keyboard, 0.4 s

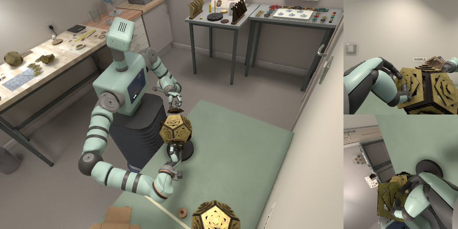R -90 675 456, 8 -44 89, 33 86 39, 8, tips 14 24 90, 15 53 92, 5 37 56. L -94 698 683, -7 45 -89, -80 51 32, 7, tips 15 -25 91, 15 -52 92, 6 -37 56. Base. Camera 927, -12 73 68, 99 16 0

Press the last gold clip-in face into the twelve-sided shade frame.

R> a18 f97 i1 x8 L> x7
